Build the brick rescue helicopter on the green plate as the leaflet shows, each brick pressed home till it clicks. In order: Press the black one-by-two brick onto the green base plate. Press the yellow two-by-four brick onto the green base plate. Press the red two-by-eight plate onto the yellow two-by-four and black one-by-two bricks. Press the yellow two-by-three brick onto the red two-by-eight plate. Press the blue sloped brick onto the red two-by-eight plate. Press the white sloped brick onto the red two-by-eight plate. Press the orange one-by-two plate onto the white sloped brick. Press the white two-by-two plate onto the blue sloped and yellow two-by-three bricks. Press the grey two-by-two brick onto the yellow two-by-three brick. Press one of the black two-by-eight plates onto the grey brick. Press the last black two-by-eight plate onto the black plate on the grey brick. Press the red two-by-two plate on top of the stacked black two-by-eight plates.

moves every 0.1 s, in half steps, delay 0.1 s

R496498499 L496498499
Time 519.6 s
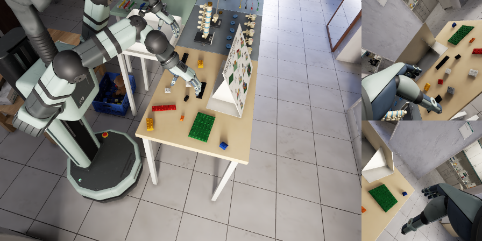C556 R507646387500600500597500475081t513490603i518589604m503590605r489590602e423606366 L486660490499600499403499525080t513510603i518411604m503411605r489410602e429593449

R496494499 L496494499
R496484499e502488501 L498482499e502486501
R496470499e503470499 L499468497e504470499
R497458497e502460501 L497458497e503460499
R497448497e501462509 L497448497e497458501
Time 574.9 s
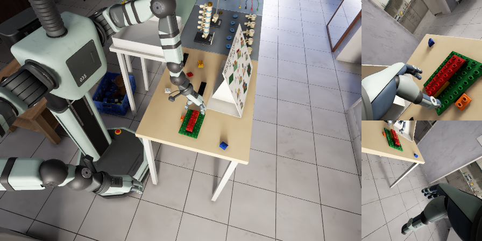C556 R457690307500600500598500518081t513490603i518589604m503590605r489590602e368619291 L522712411501600500406500533079t514507604i518412605m505418606r492466556e485597440

Lt498503499
hold
hold
Lm500499500
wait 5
L500488517500498500500t500492501i500502500m500503500
L502480535500496500500t500489501i500506501m500506500
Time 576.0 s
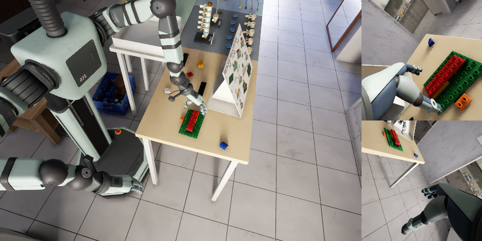C556 R457690307500600500598500518081t513490603i518589604m503590605r489590602e368619291 L522712411500600500406500533080t512510603i520411604m506410605r492466556e485596440

L507484564500494500500t500487501i500509501m500510500
L509496588500490500500t500488500i500510500m500511500
L509504599500488500500t500493500i500510500m500511500
L511506600500488500500t500493500i500510500m500511500
L511506601500490500500i500501500m500501500
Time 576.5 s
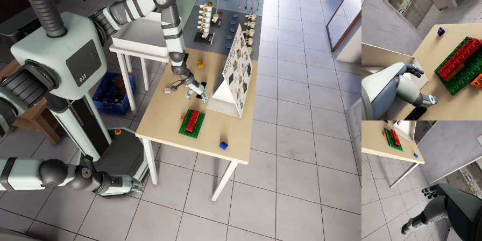C556 R457690307500600500598500518081t513490603i518589604m503590605r489590602e368619291 L524710432501600501403500525057t512494604i520424605m505424605r492466556e486594455

L511506601498490499500t501488500i500504500m500503500r500500499
L511508601498488499500t500498500m500502500r500499500
L509508599500488500500t500498500i500502500m500502500r500499500
L511506600500490500500t500493499i500506500m500506499r500500499
L512506598500490500500t500502500i500503500m500503500r500501500
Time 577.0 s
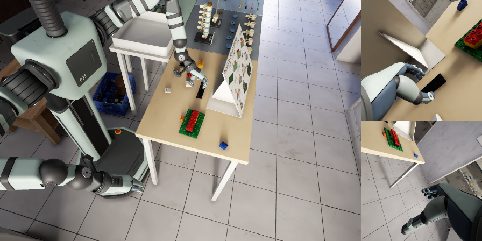C556 R457690307500600500598500518081t513490603i518589604m503590605r489590602e368619291 L528712459501600500401501515046t513488604i520429605m505429605r492466555e486596474

L509506601500488500500
L509506599500488500500r500500501
L511506600500490500500
L511506600500490500500
L509508599500488500500
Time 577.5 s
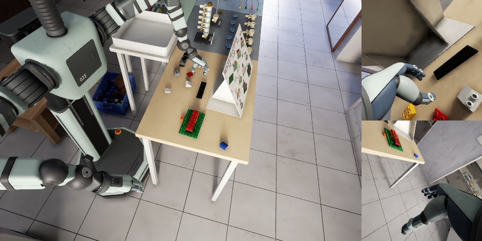C556 R457690307500600500598500518081t513490603i518589604m503590605r489590602e368619291 L531714486500600500400500505044t513489604i520432605m505432605r492466556e483600489

L510508597500488500500
L510506591500490500500
L509504584500490500500
L506502561501492498500
L501502539
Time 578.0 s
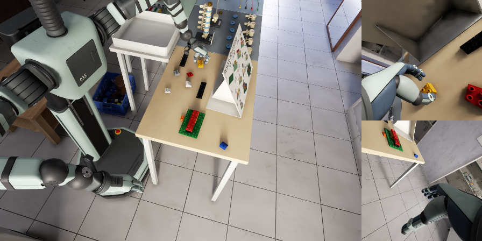C556 R457690307500600500598500518081t513490603i518589604m503590605r489590602e368619291 L534716511500600500400500495045t513489604i520432605m505432605r492466556e481606498

L500500517500498500500
hold
L498498499
hold
hold
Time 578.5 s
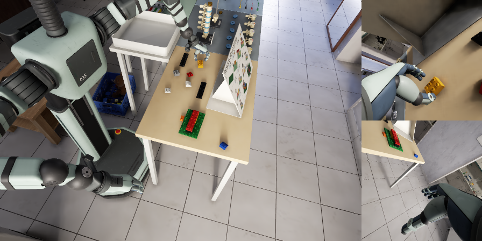C556 R457690307500600500598500518081t513490603i518589604m503590605r489590602e368619291 L534716515500600500400500493045t513489604i520432605m505432605r492466556e481607499

hold
hold
L497496497
hold
L498498499
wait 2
L499508502e499512510
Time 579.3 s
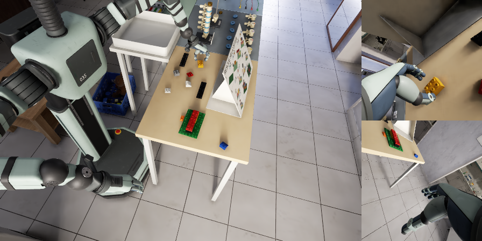C556 R457690307500600500598500518081t513490603i518589604m503590605r489590602e368619291 L534716514500600500400500493045t513489604i520432605m505432605r492466556e481606499

L501520504
L500528506
L501532504t500498500i500502500m500502500
L500526500t500495500i500505500m500505500
L498516499
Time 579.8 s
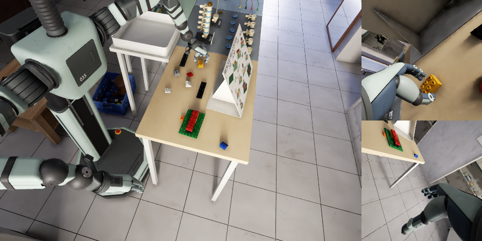C556 R457690307500600500598500518081t513490603i518589604m503590605r489590602e368619291 L535723515500600500400500493043t513489604i520433605m505433605r492466556e481613501

Lt500495500i500505500m500505500
Lt500496500i500505500m500505500
Lt500496500i500505500m500505500
Lt500496500i500505500m500505500
Lt500501500i500505500m500505500
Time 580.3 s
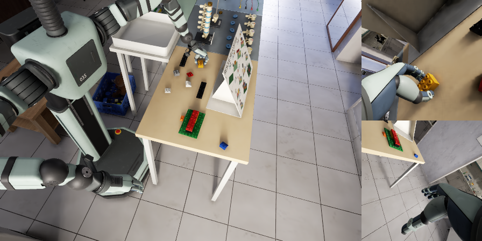C556 R457690307500600500598500518081t513490603i518589604m503590605r489590602e368619291 L535724515500600500400500493029t513483604i520441605m505441605r492466556e481614502

Lt500497500i500501500m500501500
Lt501488498i500504499m500504499r500500498
Lt502479495i499506498m500506497
L498498499t502479494i499508497m499508496r500500497
L498484499t501479494i499511497m499511496
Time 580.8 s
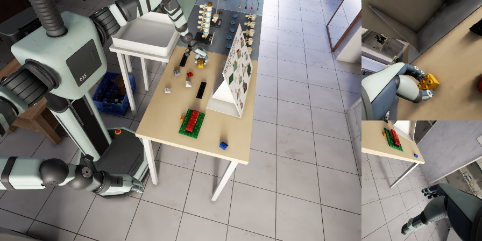C556 R457690307500600500598500518081t513490603i518589604m503590605r489590602e368619291 L535724515500600500400500493026t513480604i520441605m506441605r492466554e481614502

L496470492t501481494r500500498
L494466464500504500500t501481495r500500498
L489468435500506500500r500500498
L487474412500508500500
L485480399500510500500m500510497r500500498
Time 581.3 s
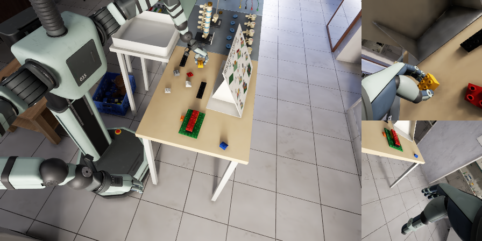C556 R457690307500600500598500518081t513490603i518589604m503590605r489590602e368619291 L533717502500600500400500497026t513481604i520442605m505442605r492466551e482604495

L484486397500512500500
L484486395500512500500
L486486397500510500500t502479494r500499498
L486484395500510500500
L484486397500510500500
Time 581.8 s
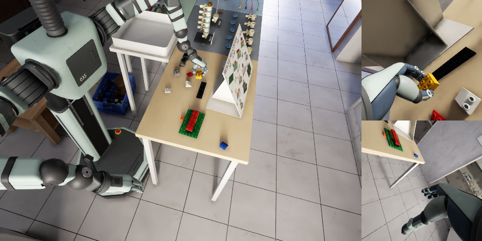C556 R457690307500600500598500518081t513490603i518589604m503590605r489590602e368619291 L530713473500600500400500508026t513481604i520442605m505442605r492465548e485597481

L484486397500510500500
L486486397500510500500r500499499e504488440
L485486399500510500500
L485486399500510500500
L486486397500512500500
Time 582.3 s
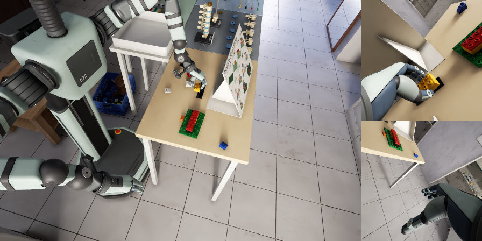C556 R457690307500600500598500518081t513490603i518589604m503590605r489590602e368620291 L526710444500600500402500517026t513481604i520442605m505442605r492464547e486593463

L487486398500510500500
L487486398500510500500
L485486399500510500500
L486490402500510500500
L489502407498510499500
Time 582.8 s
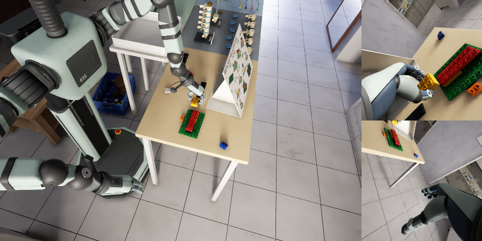C556 R457690307500600500598500518081t513490603i518589604m503590605r489590602e368620291 L522706416500600501404500527026t513481604i520442605m505442605r492464547e483592443

L489516418498508499500
L493526449500506500500
L497528480
L498518499
hold
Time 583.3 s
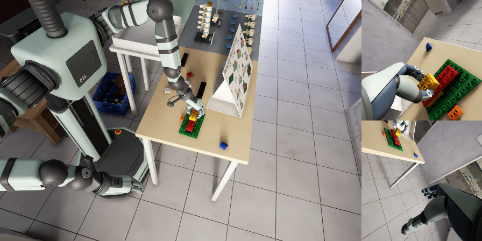C556 R457690307500600500598500518081t513490603i518589604m503590605r489590602e368620291 L521712403500600500405500531026t513481604i520442605m505442605r492464547e483598434

hold
hold
hold
hold
hold
L499498502
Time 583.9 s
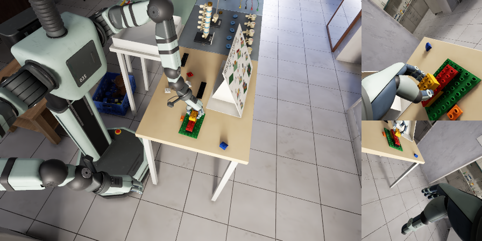C556 R457690307500600500598500518081t513490603i518589604m503590605r489590602e368620291 L521712403500600500405500531026t513481604i520442605m505442605r492464547e483598434

L499498502
L501498504
hold
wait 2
L497502503
L497506503502498501500
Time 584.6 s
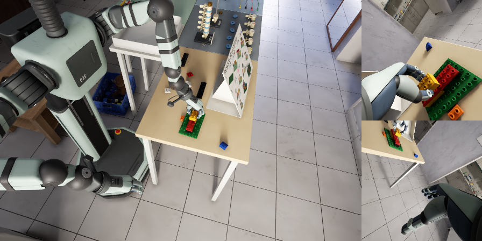C556 R457690307500600500598500518081t513490603i518589604m503590605r489590602e368620291 L521712404500600500405500531026t513481604i520442605m505442605r492464547e483598434

L499510504
L499510502
hold
hold
hold
